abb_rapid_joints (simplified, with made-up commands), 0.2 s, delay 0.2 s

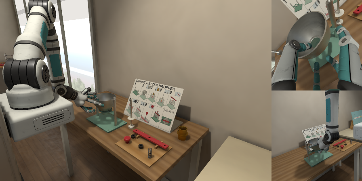R joints -53 42 133 -115 51 -5, 461 246 156, 79 -11 -60, -60 9 -80, 60, tips 0 -37 146, 85 -28 147, 22 31 146, -23 31 146, -86 -28 147. Torso joints 786. Base. Camera -89 -682 609, 68 66 -32, 70 -72 -1
MoveAbsJ [-53.5,42.1,133.0,-115.0,50.8,-5.0], v10, fine, tool0;
g_MoveTo 60.0;
Set_thumb [0.0,-37.0,146.4];
Set_index [85.5,-27.9,146.7];
Set_middle [22.5,31.2,146.4];
Set_ring [-22.7,31.2,146.4];
Set_little [-85.5,-27.9,146.7];
Set_torso [785.8];
Set_base [0.0,0.0,0.0];

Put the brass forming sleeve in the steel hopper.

MoveAbsJ [-54.5,28.4,138.1,-106.4,47.4,-15.7], v300, fine, tool0;
g_MoveTo 67.6;
Set_thumb [0.0,-42.0,146.6];
Set_index [73.8,-23.8,146.9];
Set_middle [24.3,34.0,146.5];
Set_ring [-24.5,33.9,146.4];
Set_little [-73.9,-23.8,146.9];
Set_base [-0.1,0.0,0.0];
